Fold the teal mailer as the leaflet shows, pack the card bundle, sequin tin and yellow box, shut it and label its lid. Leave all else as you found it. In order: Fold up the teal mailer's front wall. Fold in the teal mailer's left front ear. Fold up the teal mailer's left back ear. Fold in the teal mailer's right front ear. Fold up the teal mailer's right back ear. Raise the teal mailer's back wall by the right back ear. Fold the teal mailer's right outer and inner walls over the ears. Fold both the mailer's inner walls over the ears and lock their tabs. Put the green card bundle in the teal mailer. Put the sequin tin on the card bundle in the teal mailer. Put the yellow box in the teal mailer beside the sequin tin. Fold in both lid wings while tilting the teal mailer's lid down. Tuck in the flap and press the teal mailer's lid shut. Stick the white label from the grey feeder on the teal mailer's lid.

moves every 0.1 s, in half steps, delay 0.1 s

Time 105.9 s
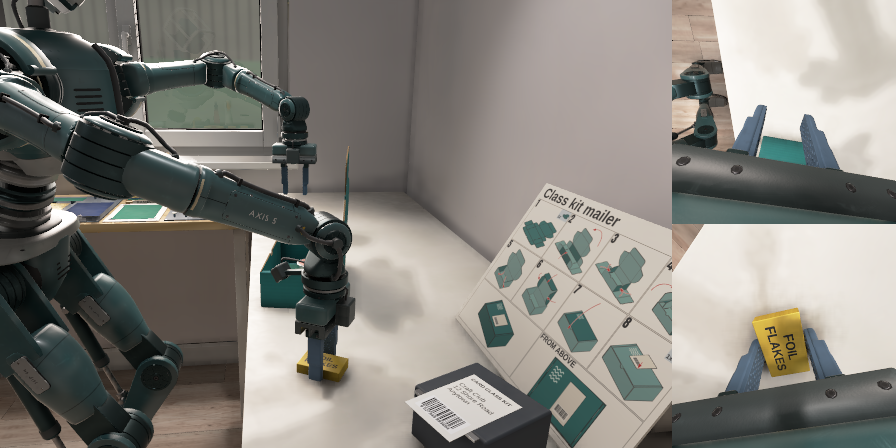C517 R498607420500600500536500593044e433522396 L475573570500600500600500495040e416495609

hold
R499502498500500500500
hold
hold
R499468498
R499438498
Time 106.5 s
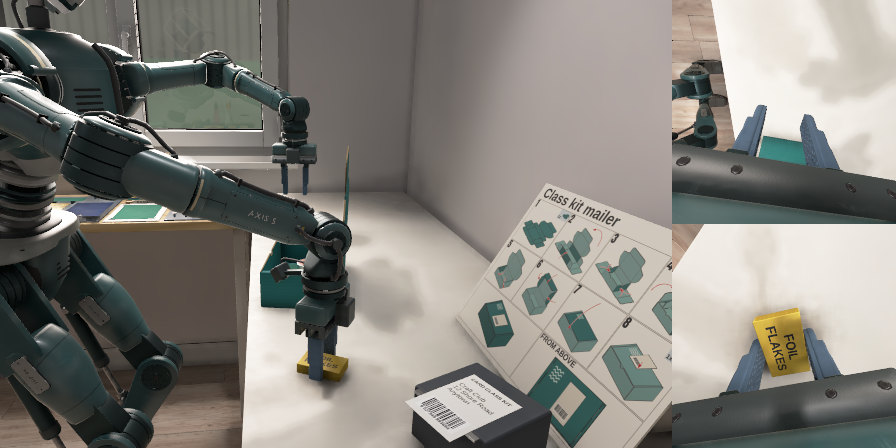C517 R497602420500600500536500593044e432521395 L475573569500600500600500495040e416495609

R502442499
R500468500e501478495
R500486500
hold
R500500500
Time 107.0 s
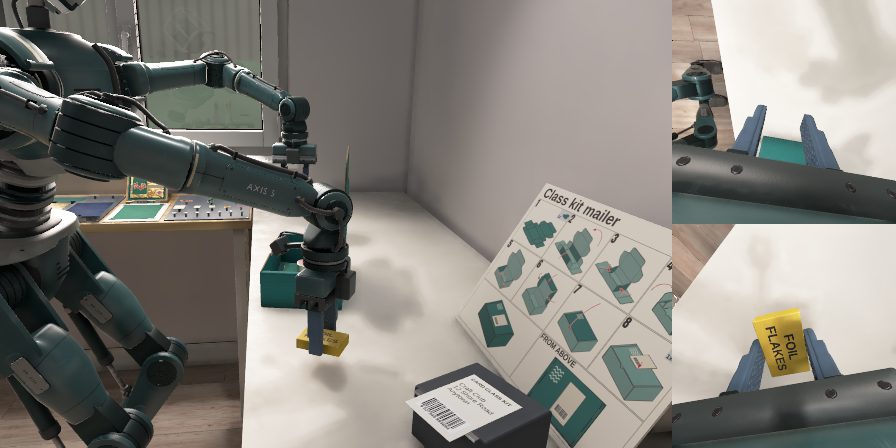C517 R497596419500600500536500593044e432516392 L475573569500600500600500495040e416495609

hold
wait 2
B501502498
B502509491
B503517482
B504524476
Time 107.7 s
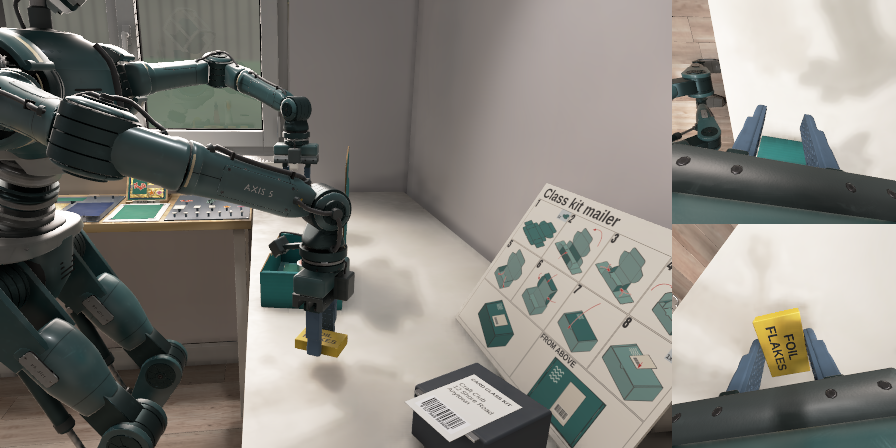C517 R495596419500600500539500592044e429516394 L478573570500600500600500492040e420495611

B505526474
B505524476
B504517482
B502509491
hold
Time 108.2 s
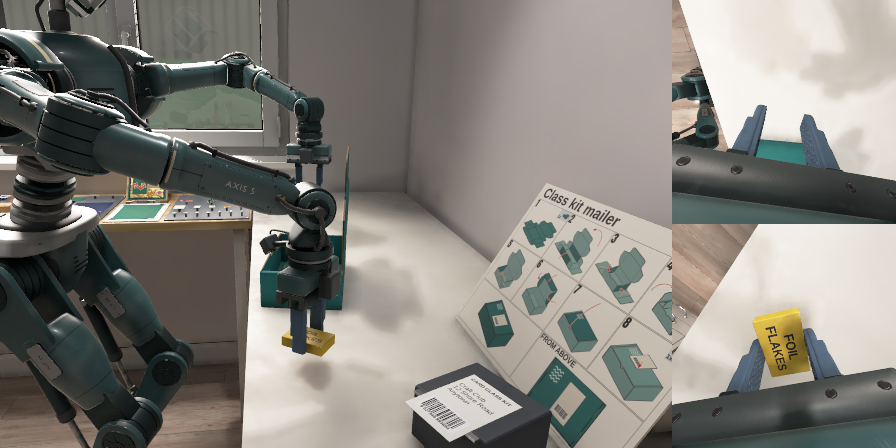C517 R492596420500600500545500589044e423516400 L485573571500600500599500485040e431495617

hold
hold
hold
hold
R478466522500494500500
R459434545500486500500
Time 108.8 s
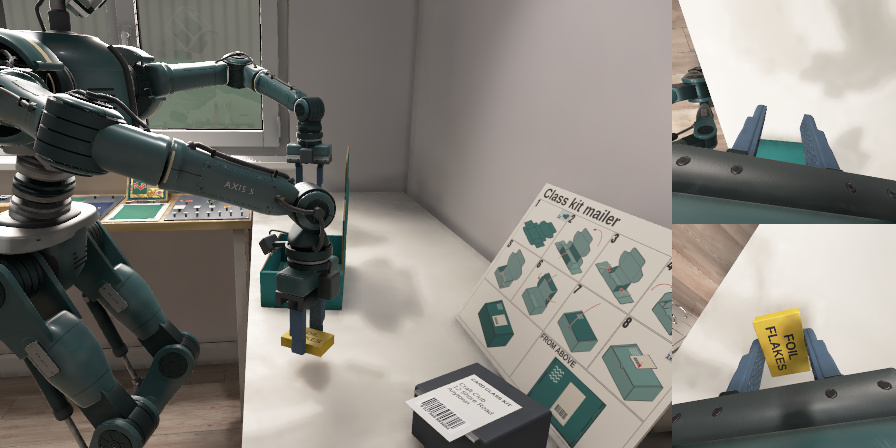C517 R491595420500600500544500590044e422514398 L484573571500600500599500485040e430495617

R461432563500484500500
R472450575501484502500
R488472589501484502500e525484522
R500488602500484500500
R506498608500484500500
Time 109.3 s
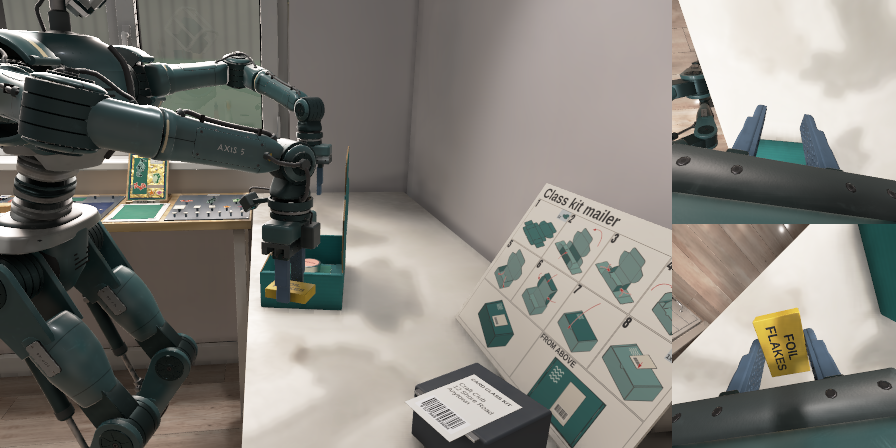C517 R484582444500600500529500596044e425509400 L484573571500600500599500485040e430495617

R508500607500484500500
R509500606500486500500
R509500609500486500500e545502571
R508502607500484500500e539502574
R507502605502484499500e536504576
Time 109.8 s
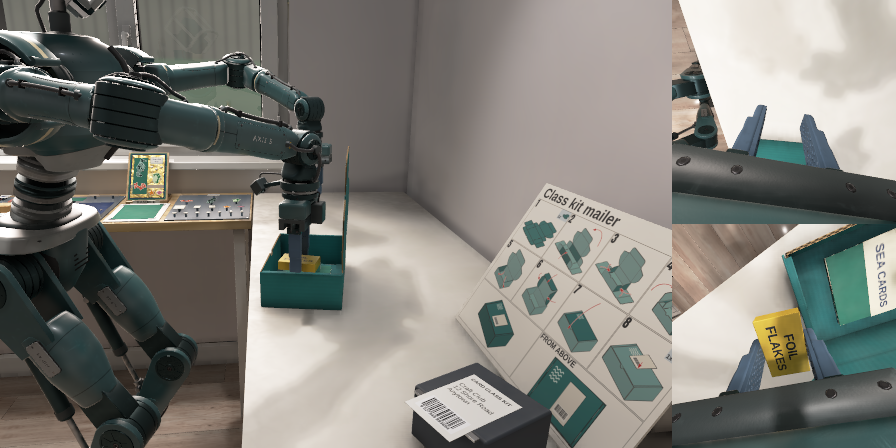C517 R485581471500600500516500599044e437510419 L485573571500600500599500485040e430495617

R507512594503486501500e529510573
R505524576500488500500
R504542549
R502558527502496499500
R501566509
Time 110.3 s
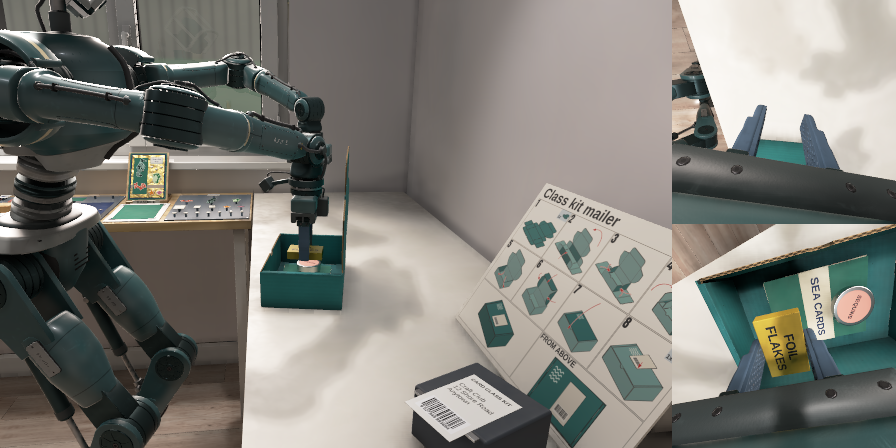C517 R486589491500600500506500600044e442516434 L484573571500600500599500485040e430495617

R501560502
R500544500
R500526500
R499516498
R499514498
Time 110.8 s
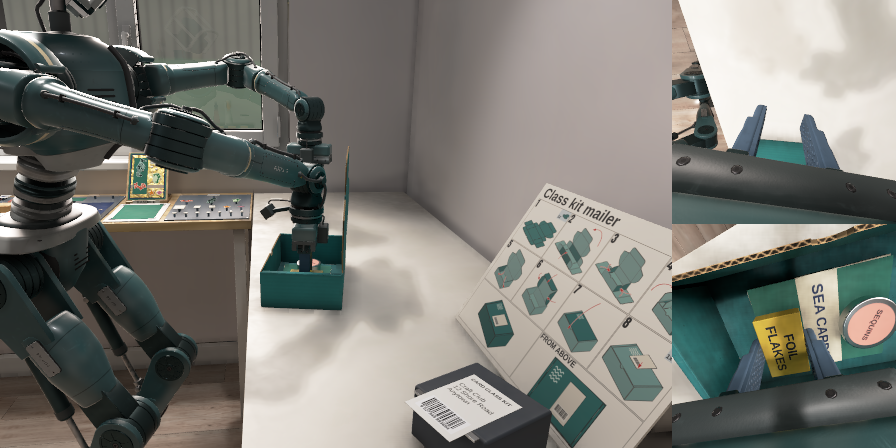C517 R487601492500600501505499600044e441523436 L484573571500600500599500485040e430495617

R500510500
R500504500498500501515
hold
hold
hold
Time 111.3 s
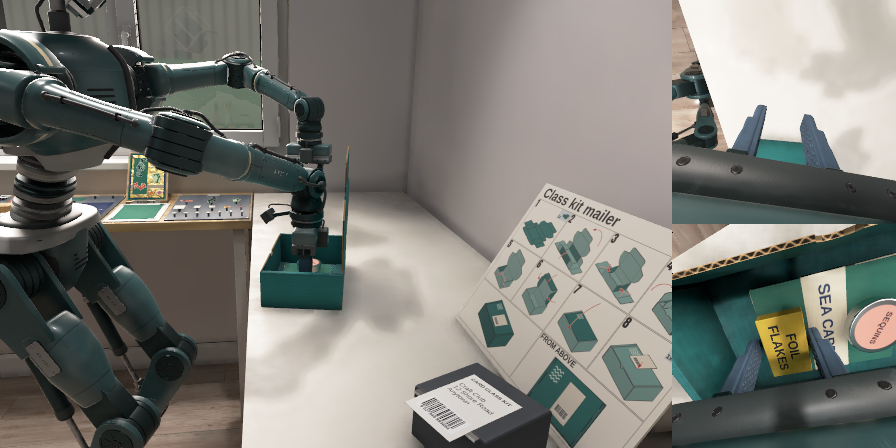C517 R487602491500600500505500600059e441523437 L484573571500600500599500485040e430495617

hold
hold
R500464500500500500500e505470492 L525482480485498502500
R500424500e506452483 L549464461470494504500
R503408498501496497500e502452476 L557456455464494505500
R501412495503492498500e502456476 L557456455464494505500
